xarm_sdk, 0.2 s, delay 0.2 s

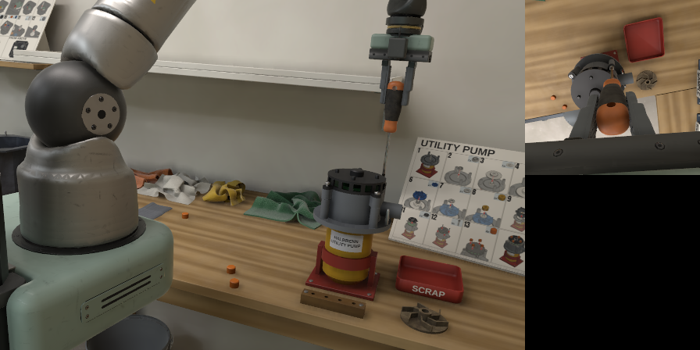R 582 -252 390, 1 -1 -100, 6 -100 1, 31. Base. Camera -325 -480 448, 84 48 -25, 51 -86 7
arm.set_servo_cartesian([581.9, -252.4, 389.8, 179.6, -0.5, 3.4])
arm.set_gripper_position(239)
base.move(0.0, 0.0, 0.0)

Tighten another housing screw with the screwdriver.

arm.set_servo_cartesian([582.4, -253.9, 387.7, 179.2, 0.1, -52.0])
arm.set_gripper_position(167)
